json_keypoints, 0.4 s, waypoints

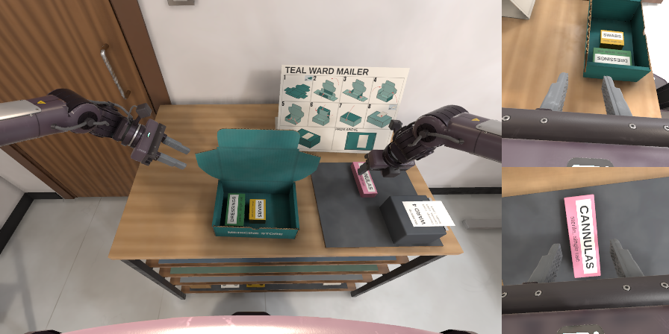R 571 -387 82, 30 0 -95, -1 -100 0, 63. L 549 188 179, -2 -77 -64, -100 3 0, 44. Base. Head 0 53. Camera 131 -1 687, 60 0 -80, 0 -100 0
{"right": {"points": [535.4, -386.2, 196.1, 571.5, -345.2, 81.6, 570.7, -427.9, 81.6]}, "left": {"points": [551.5, 280.3, 256.4, 516.6, 189.3, 179.3, 580.7, 187.6, 179.1]}, "base": [0.0, 0.0, 0.000], "head": [-0.001, 0.919]}

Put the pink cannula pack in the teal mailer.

{"right": {"points": [536.1, -383.1, 152.6, 569.8, -341.7, 37.4, 571.6, -424.4, 37.9]}, "left": {"points": [551.3, 280.7, 256.1, 516.5, 189.5, 179.2, 580.6, 187.8, 179.0]}, "base": [0.0, 0.1, 0.000], "head": [-0.003, 0.918]}
